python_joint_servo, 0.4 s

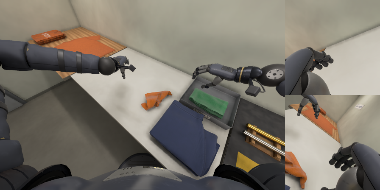R joints 132 91 -131 119 -61 34 146, 480 -288 229, 29 30 -91, 63 66 42, 50, tips 15 15 124, 21 79 125, 4 80 125, -12 80 121, -28 82 109. L joints 112 36 -122 110 33 -52 97, 626 108 191, 37 -6 -93, -92 14 -38, 89, tips 15 5 124, 21 -99 126, 4 -99 126, -13 -100 122, -27 -98 106. Torso joints 660. Base. Head 0 52. Camera 126 0 565, 62 0 -78, 0 -100 0
right.servo_j([2.305, 1.591, -2.291, 2.079, -1.069, 0.591, 2.554])
right.gripper.move(0.050)
right.move_thumb(0.015, 0.015, 0.124)
right.move_index(0.021, 0.079, 0.125)
right.move_middle(0.004, 0.080, 0.125)
right.move_ring(-0.012, 0.080, 0.121)
right.move_little(-0.028, 0.082, 0.109)
left.servo_j([1.949, 0.626, -2.135, 1.926, 0.569, -0.905, 1.692])
left.gripper.move(0.089)
left.move_thumb(0.015, 0.005, 0.124)
left.move_index(0.021, -0.099, 0.126)
left.move_middle(0.004, -0.099, 0.126)
left.move_ring(-0.013, -0.100, 0.122)
left.move_little(-0.027, -0.098, 0.106)
torso.move(0.660)
base.move(0.000, 0.000, 0.000)
head.move(0.000, 0.901)

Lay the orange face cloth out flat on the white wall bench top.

right.servo_j([2.305, 1.597, -2.290, 2.079, -1.067, 0.594, 2.548])
right.gripper.move(0.049)
left.servo_j([1.947, 0.619, -2.133, 1.922, 0.570, -0.909, 1.693])
left.move_thumb(0.015, 0.005, 0.125)
left.move_index(0.021, -0.098, 0.126)
left.move_middle(0.004, -0.098, 0.126)
left.move_ring(-0.012, -0.099, 0.122)
left.move_little(-0.028, -0.099, 0.105)
base.move(0.000, 0.000, 0.065)
